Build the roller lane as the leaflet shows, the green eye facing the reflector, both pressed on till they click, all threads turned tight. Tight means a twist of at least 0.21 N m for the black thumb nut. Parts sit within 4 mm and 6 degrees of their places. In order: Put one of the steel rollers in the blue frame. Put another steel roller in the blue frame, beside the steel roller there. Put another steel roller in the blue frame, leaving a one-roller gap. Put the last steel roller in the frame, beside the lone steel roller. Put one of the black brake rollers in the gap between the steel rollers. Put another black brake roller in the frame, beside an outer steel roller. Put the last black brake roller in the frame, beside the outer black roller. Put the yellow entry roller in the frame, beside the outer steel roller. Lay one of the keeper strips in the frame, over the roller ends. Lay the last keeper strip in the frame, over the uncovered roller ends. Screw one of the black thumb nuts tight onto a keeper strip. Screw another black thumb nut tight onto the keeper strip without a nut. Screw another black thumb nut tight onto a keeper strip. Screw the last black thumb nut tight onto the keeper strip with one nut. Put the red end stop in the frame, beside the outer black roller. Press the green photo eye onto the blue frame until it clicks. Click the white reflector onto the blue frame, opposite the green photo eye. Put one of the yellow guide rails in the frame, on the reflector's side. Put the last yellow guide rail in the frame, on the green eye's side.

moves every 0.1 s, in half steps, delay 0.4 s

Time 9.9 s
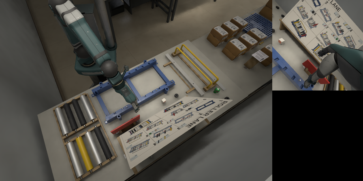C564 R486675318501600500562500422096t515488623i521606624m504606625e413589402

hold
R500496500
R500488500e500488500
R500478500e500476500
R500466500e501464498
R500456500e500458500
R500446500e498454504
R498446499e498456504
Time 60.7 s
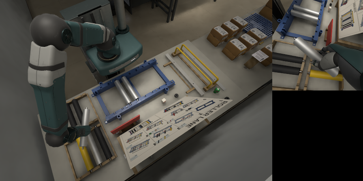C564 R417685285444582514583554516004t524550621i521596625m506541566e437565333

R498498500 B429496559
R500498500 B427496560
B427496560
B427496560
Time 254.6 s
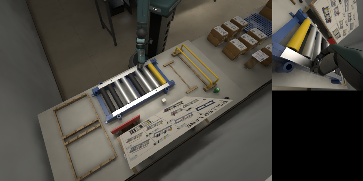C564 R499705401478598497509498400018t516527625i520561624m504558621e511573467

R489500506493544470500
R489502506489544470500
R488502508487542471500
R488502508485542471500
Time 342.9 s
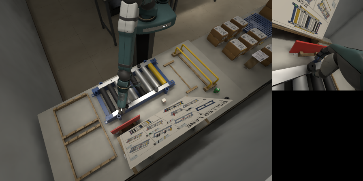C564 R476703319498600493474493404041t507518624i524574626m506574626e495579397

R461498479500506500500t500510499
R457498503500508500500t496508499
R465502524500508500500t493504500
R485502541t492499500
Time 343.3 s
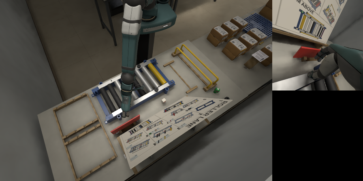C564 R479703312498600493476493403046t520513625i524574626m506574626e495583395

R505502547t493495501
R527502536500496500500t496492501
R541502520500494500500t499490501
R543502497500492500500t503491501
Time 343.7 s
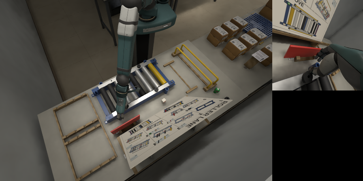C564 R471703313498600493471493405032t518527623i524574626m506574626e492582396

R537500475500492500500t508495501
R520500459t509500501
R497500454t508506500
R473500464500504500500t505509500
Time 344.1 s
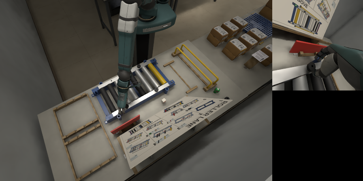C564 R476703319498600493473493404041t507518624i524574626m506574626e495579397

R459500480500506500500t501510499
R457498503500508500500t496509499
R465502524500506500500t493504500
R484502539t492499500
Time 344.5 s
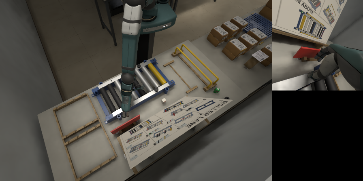C564 R479704312498600494476493403047t519512625i524574626m506574626e495583395

R507502546t493495501
R527502536500498500500t496492501
R539502521500494500500t499490501
R543502497500492500500t503491501
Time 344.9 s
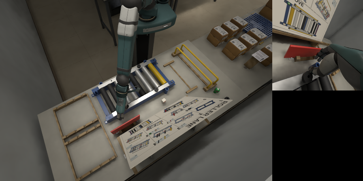C564 R471703313498600494471493404032t519527623i524574626m506574626e492582396

R537500475500492500500t507495501
R520500459t509500501
R497500454t508505501
R475500463500504500500t504509500
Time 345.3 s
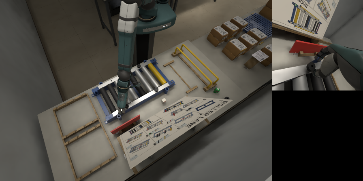C564 R476703319498600493474493404041t507518624i524574626m506574626e495579397

R461500479500506500500t500511499
R457498503498508501500t496510499
R463500525498506501500t493505499
R484502539500504500500t492499500
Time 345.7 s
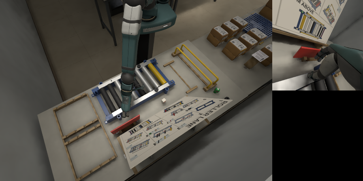C564 R479704312498600494476494403048t519511625i524574626m506574626e495583395

R506504544t493496500
R527502536500498500500t496493501
R540502522500494500500t499491501
R544502498500492500500t503491502
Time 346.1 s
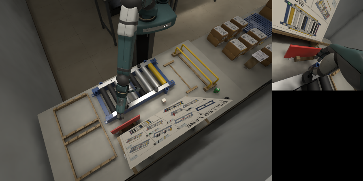C564 R471703313498600493471493404033t518527623i524574626m506574626e492582396

R537500475500492500500t507494501
R520500459t509500501
R497500453t508505500
R474500461500504500500t505509500
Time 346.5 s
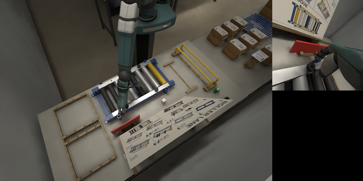C564 R476704319498600493473493404040t507519624i524574626m506574626e495579397

R460498477500506500500t500511500
R457498503500506500500t496511499
R461500521500506500500t492509499
R478504522500504500500t490502499
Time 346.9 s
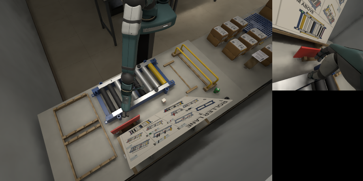C564 R479704312498600493476493403048t519511625i524574626m506574626e495583395

R494502510t492497500
Rt494496501
Rt499496501
R501498502t502496501
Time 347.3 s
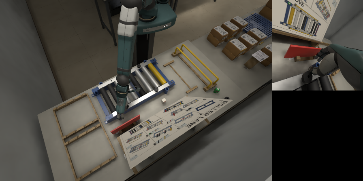C564 R471703313498600494471493405033t520526623i524574626m506574626e492583396

R507498519
R512500534
R526502534500496500500t502497500
R538502523500494500500t503493501
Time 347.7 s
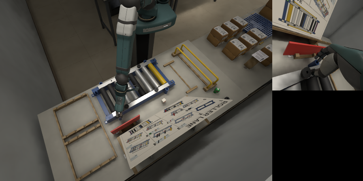C564 R471704313498600494471493405038t513521624i524574626m506574626e492583396

R529500510t505495501
R515500504t509497501
Rt507501500
hold
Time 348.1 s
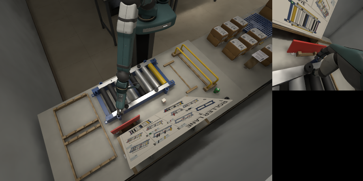C564 R474704319498600493472493404038t510521624i524574626m506574626e494579397

R501500497t502502499
R513500487500496500500t501503499
R524500472500494500500t500503499
R514500460t499504500
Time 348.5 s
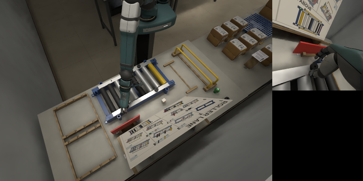C564 R477704319498600493474493404043t517516625i524574626m506574626e495579397

R498500456t498506500
R493500472
Rt496504500
hold
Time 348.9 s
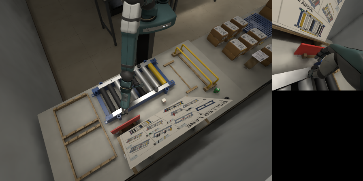C564 R480704316498600493476493403042t518517624i524574626m506574626e496581396

R500500500t496501500
R496500497
R481500494500502500500t496499500
R466500495500506500500
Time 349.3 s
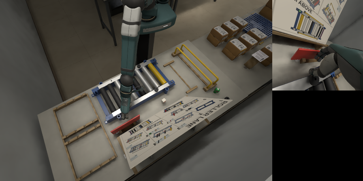C564 R479704311498600493476493403038t518521624i524574626m506574626e496583395

R460502509500506500500t496497500
R467502523500506500500
R481500521500504500500t498496500
R494500510t500496500
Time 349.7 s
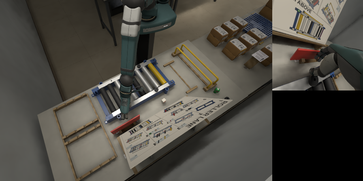C564 R476703310498600493474493404036t516523624i524574626m506574626e494583395

Rt502499500
hold
R499500503t503500500
R504500518
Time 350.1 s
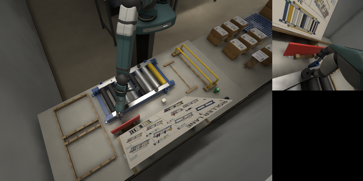C564 R471704313498600493471493405039t512520624i524574626m506574626e492583396

R512500534
R529500535502498499500t503497501
R541502524502494499500t504493502
R544502498500492500500t507494501
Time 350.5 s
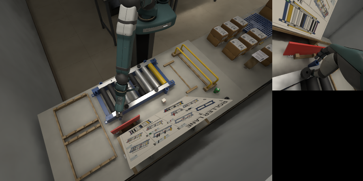C564 R471704314498600493471493405039t514520624i524574626m506574626e492582396

R539502476500494500500t512495501
R517500458500496500500t510502500
R496498455t505505500
R475500468500504500500t500504500
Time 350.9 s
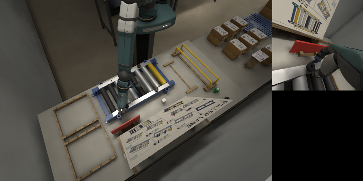C564 R476704319498600494474493404041t509518624i524574626m506574626e495579397

R463500483500506500500t497504500
R459500507500508500500t494503500
R466502526500508500500t492500499
R483502542t492497500
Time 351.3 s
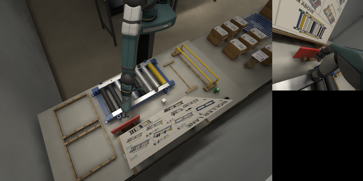C564 R479704311498600494476493403043t520517625i524574626m506574626e495583395

R505502547t495495500
R527500536498496501500t498494500
R541502520500494500500
R542500495500492500500t503496500
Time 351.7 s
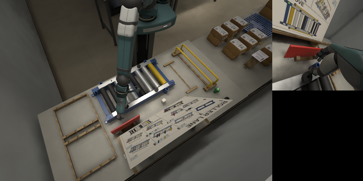C564 R471703313498600494471493405035t516524624i524574626m506574626e492582396

R536498473500492500500t506499501
R518500460t507503501
R496500455t506507500
R473500464500504500500t503510500
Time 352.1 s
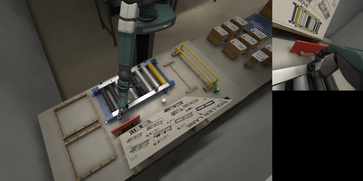C564 R477704319498600493474493404043t509517624i524574626m506574626e495579397

R460498477500506500500t499511499
R457500503500508500500t494508499
R464502522500506500500t492504499
R479502521498504501500t493499500
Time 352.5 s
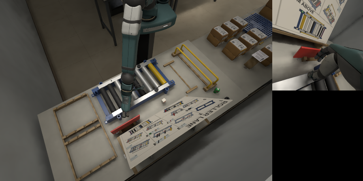C564 R479704312498600494476493403046t520513625i524574626m506574626e495583395

R494500510t495497500
Rt499496501
Rt501496501
R500496500
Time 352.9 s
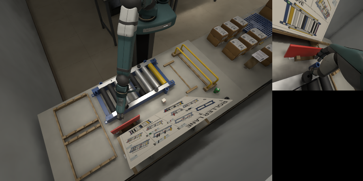C564 R471704313498600494471494404035t516525623i524574626m506574626e492583396

R497480499501498502500
R498466501504492507500
R511474513507474519500
R529494528512456530500
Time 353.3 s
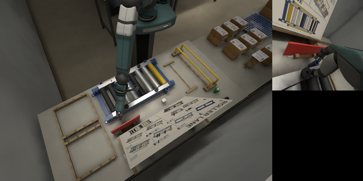C564 R471704313498600493471493405039t514520624i524574626m506574626e492582396

R539506534513448536500
R537510535513448536500
R526522525511460526500
R517532516508476516500
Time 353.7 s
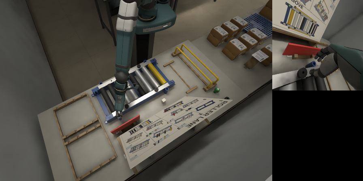C564 R472699315489599496484494402040t515520625i524574626m506574626e494578398

R508526507504488507500
hold
hold
hold
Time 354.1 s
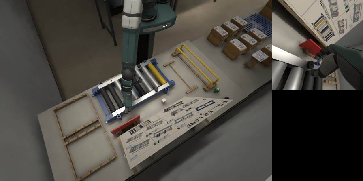C564 R477702321469595497516502401040t515520625i524574626m506574626e497578398

Rt506501500i497498500m498498500
hold
hold
hold
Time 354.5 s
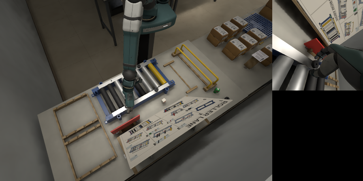C564 R478704322467594497520504402040t515520625i524574626m506574626e497578397

hold
hold
hold
hold
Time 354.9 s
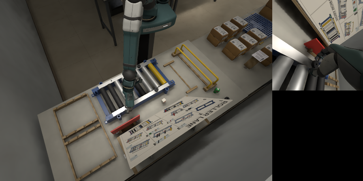C564 R478704322467594497519504402037t520520625i521572626m504572626e497578397

hold
Rt500515500i500487500m500486500
Rt502532494i500477493m501478491
Rt503536488i500477492m501478489
Rt504542480i499477491m501479488
Rt503542479i499478490m500480487
hold
Ri498477490m502480487
R504500500
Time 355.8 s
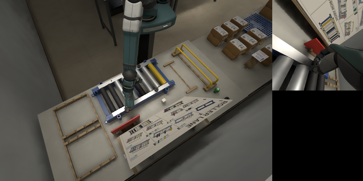C564 R478704322467594497519504402018t521529625i522564625m505560623e497578397

Ri494478491
hold
hold
hold
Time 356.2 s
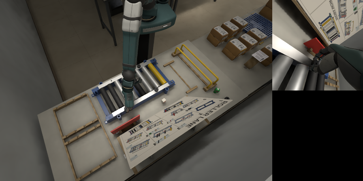C564 R477704322467594497519504402016t522530625i528562625m504558622e497578397

R499498498498510492500
R498498496499520485500
R496498496500530478500
R494498496500538473500
